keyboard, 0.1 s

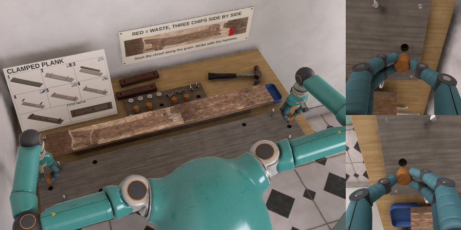R 510 1314 1097, 0 100 0, -96 0 -30, 18, tips 0 -18 145, 12 17 146, -12 16 146. L -469 1311 789, 0 100 -1, -95 -1 -30, 17, tips 0 18 145, 12 -16 146, -12 -17 146. Base. Camera 1376, 0 77 64, 100 0 0

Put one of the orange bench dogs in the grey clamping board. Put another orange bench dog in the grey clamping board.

R> d1 f1 s1 x15 L> d1 f2 s2 x15
